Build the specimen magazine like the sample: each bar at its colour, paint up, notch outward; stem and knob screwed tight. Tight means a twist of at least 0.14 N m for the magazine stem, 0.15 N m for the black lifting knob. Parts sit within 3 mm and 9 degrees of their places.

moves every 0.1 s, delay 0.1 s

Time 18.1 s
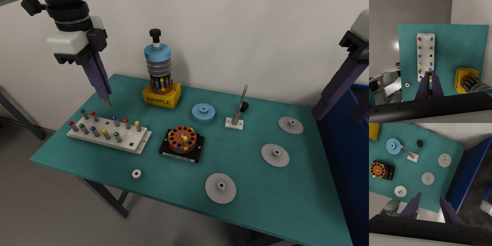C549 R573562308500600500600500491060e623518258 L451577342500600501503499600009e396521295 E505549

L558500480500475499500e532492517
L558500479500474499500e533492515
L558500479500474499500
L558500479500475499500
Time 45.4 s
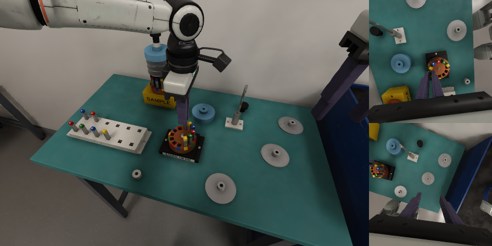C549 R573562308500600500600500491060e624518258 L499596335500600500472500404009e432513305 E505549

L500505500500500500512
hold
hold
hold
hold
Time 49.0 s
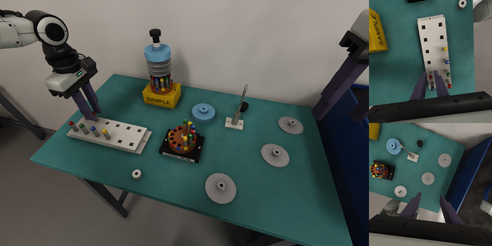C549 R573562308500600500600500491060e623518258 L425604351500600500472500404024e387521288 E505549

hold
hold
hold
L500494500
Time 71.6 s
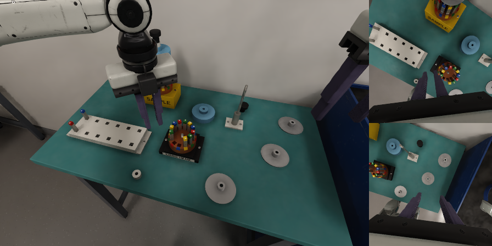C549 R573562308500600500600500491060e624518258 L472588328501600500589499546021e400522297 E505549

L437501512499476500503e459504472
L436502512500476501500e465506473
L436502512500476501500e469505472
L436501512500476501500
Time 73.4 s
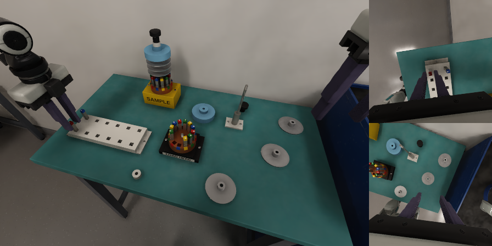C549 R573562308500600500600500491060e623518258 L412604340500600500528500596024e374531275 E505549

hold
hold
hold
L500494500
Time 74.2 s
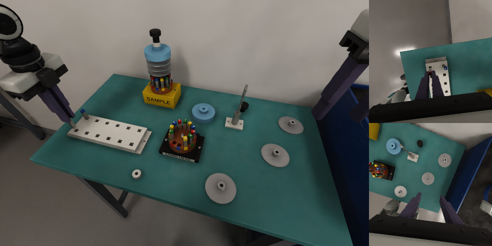C549 R573562308500600500600500491060e624518258 L412591340500600500528500596009e374528275 E505549

L525455494499505500500
L540468491499507500500e514483515
L551484489500509500500e516486517
L556495488500511500500e518490519
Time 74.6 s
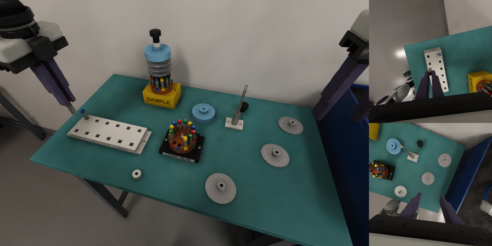C549 R573562308500600500600500491060e623518258 L428577336500600500538500593009e379522280 E505549

L558499487500511499500e522492522
L559500487500511499500e525493523
L559500487500511499500e529493524
L559500487500511500500e533492524
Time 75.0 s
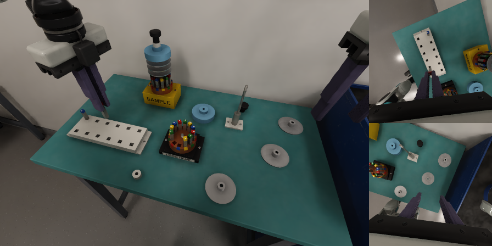C549 R573562308500600500600500491060e624518258 L453577330500600500553500585009e390518290 E505549

L559500487500511499500e537491523
L559499487500511499500
L558499487500510499500
L554505488500509499500
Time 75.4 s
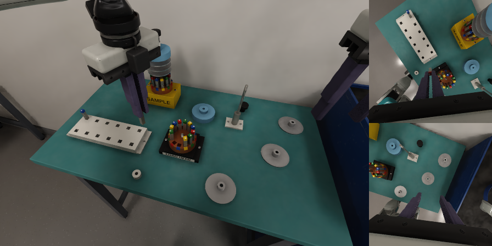C549 R573562308500600500600500491060e623518258 L479576324500600500566500575009e408515300 E505549

L545514490500508499500
L530522493500506499500e524508510
L513528497e509509505
L502528500
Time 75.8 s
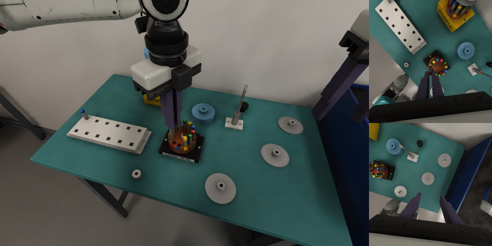C549 R573562308500600500600500491060e623518258 L493585321500600500572500569009e419518305 E505549

L499522500
L499516500
L500512500
L500508500
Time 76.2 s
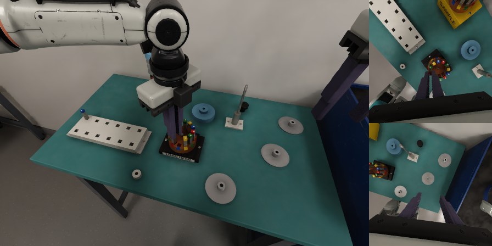C549 R573562308500600500600500491060e623518258 L493593321501600500572500569009e419522305 E505549

L500504500
hold
hold
L499505500
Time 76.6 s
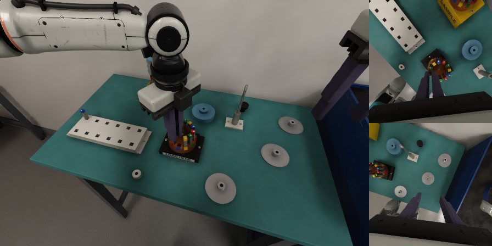C549 R573562308500600500600500491060e623518258 L493594321501600500572500569009e419522305 E505549

L499510500500500500515
L499508500500500500512
hold
hold
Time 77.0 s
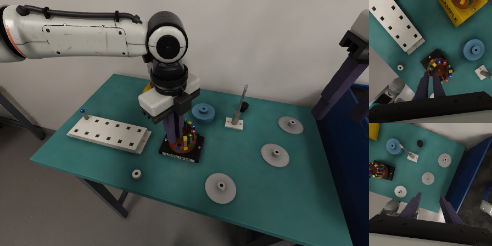C549 R573562308500600500600500491060e623518258 L493597321501600500572499569024e419524306 E505549

hold
hold
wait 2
L500488501
L496477502
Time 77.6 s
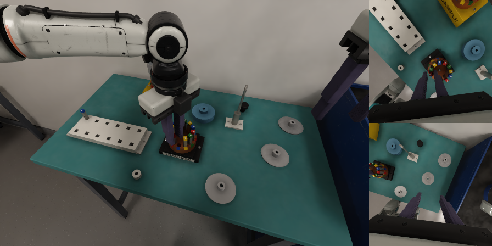C549 R573562308500600500600500491060e623518258 L493597321500600500572500569021e419523305 E505549

L479477508500496500500
L460483516500492500500e469493488
L446491522499490500500e462496484
L440498525499489501500e459502481
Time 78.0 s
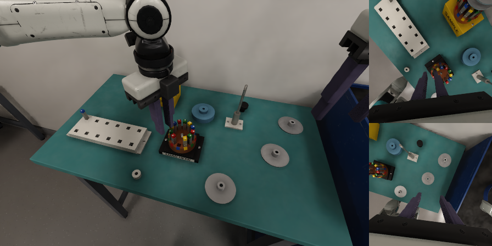C549 R573562308500600500600500491060e624518258 L481588326501600500567499574021e407520301 E505549

L438501525500488501500e463506481
L438501525500488501503e466506480
L438501525500488500500e470505480
L438501526500488500500e476504482
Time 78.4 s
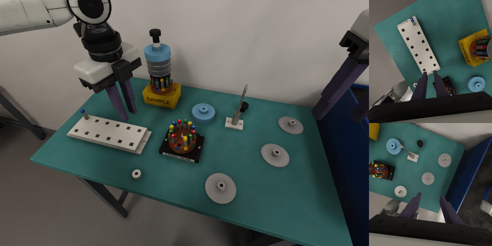C549 R573562308500600500600500491060e624518258 L454588337501600500552500585022e391522292 E505549

L438501526500488501500
L439502525500488501500
L442507524501489501500
L448513521501490501500
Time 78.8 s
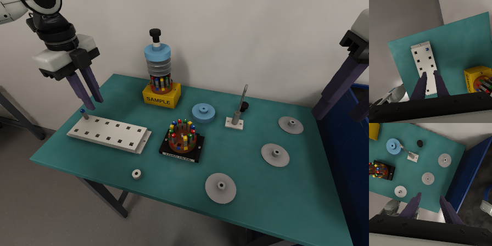C549 R573562308500600500600500491060e623518258 L427589349501600499536500593024e384525286 E505549

L466524514501494501500
L485533507500497501500e499508500
L496530502
L501521501
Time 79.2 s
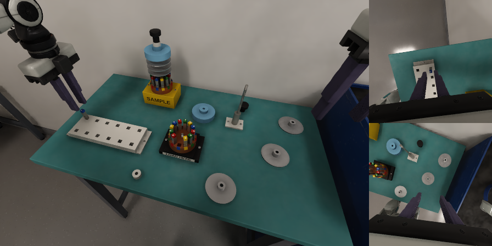C549 R573562308500600500600500491060e624518258 L414600354500600499528501596024e383529286 E505549

L501512500
hold
hold
hold
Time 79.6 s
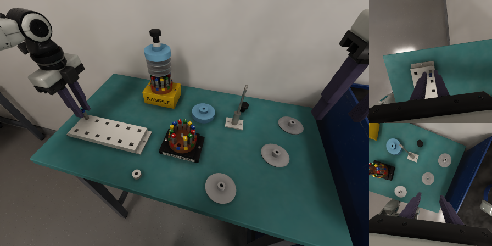C549 R573562308500600500600500491060e623518258 L414604354500600499528501596024e383530286 E505549

L500499500501500500476
hold
L500500500
hold
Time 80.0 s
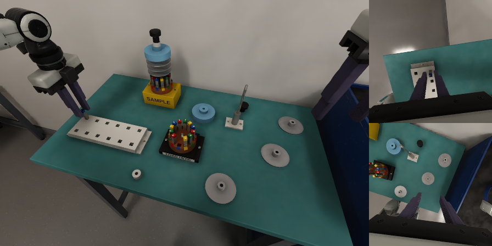C549 R573562308500600500600500491060e623518258 L414604354500600500528500596018e383530286 E505549

hold
hold
L500493500
L500481500
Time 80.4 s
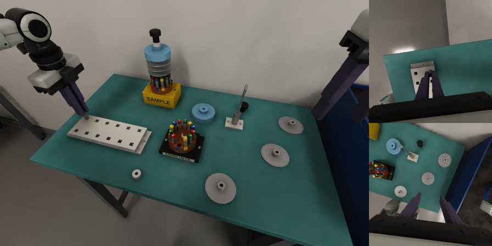C549 R573562308500600500600500491060e624518258 L414603354500600500528500596009e383530286 E505549

L501466500
L503452499
L513449495499500500500
L529456489498500500500e511480507
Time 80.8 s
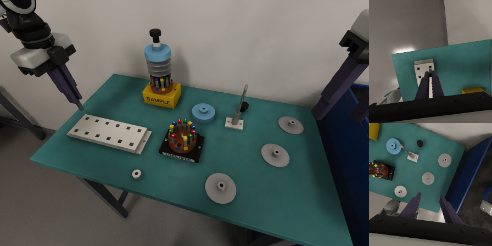C549 R573562308500600500600500491060e624518258 L417585353500600500528500596009e384524286 E505549

L544470483497500501500e514482509
L554486479497500501500e516487511
L558497477497500500500
L559500477497500500500
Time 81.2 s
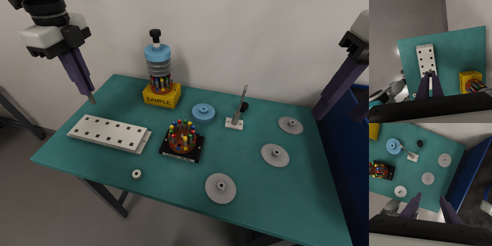C549 R573562308500600500600500491060e623518258 L439577344499600497528503596009e390518290 E505549

L559500477497500500500
L559501476497500500500e528494517
L559501476497500500500e532493517
L559500477497500500500e536491516
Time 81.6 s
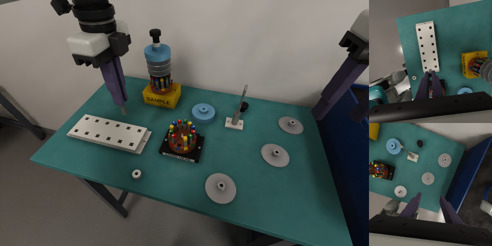C549 R573562308500600500600500491060e623518258 L464577334497600493528508596009e403516298 E505549

L560500477
L559499477498500500500
L552506479497500500500
L540518485
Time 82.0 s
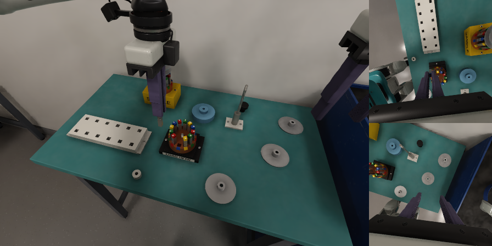C549 R573562308500600500600500491060e623518258 L489578324496599489528512595009e421514304 E505549

L525526491499500499500e518509506
L510530496e506511504
L502527499e499512503
L499520500e498509502
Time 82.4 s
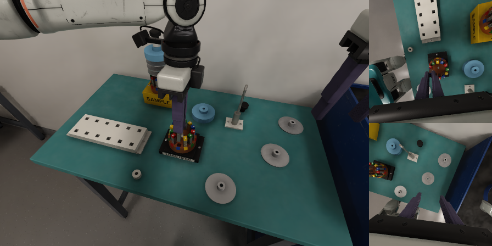C549 R573562308500600500600500491060e623518258 L496590321497599488528512595009e426519306 E505549

L499515500501500499500
L499512499502500499500
L500509499
L500504500501500500500
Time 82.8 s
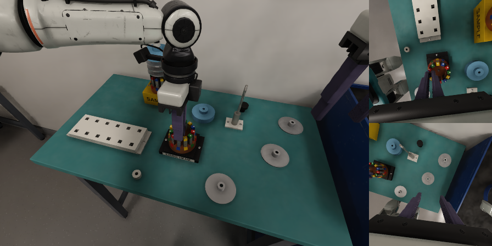C549 R573562308500600500600500491060e624518258 L496595321498599490528510596009e425521307 E505549

hold
hold
L499503499502500500500
L499507498505500499514
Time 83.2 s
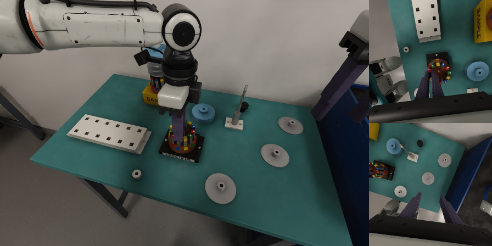C549 R573562308500600500600500491060e624518258 L496596320498600492528508596009e425522307 E505549

L500505499504500499512
L500501500
hold
hold
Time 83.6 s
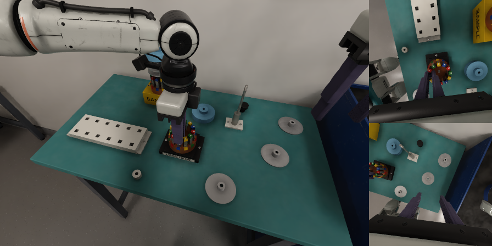C549 R573562308500600500600500491060e623518258 L496597320499600495528505596021e423522306 E505549

hold
hold
hold
hold
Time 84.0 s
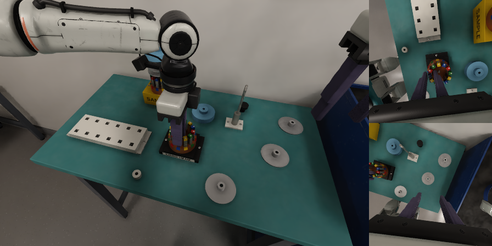C549 R573562308500600500600500491060e623518258 L496597320499600495528505596021e423522306 E505549

hold
hold
R483506501500484500500 L500489500
R465513502500468500497 L498478501500500500504
R455518504500457500500 L487468506
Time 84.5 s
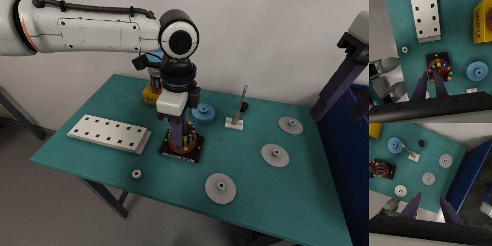C549 R568564309500600500600500508060e620518263 L496594320499600495528505596021e423520306 E505549

R452520506500451501500 L474464511500500500510e479482490
R454521509500448501500e475505530 L461470517
R458521512501448501497e474506528 L451479520501500500512
R463521517500448501500e475511526 L447483522
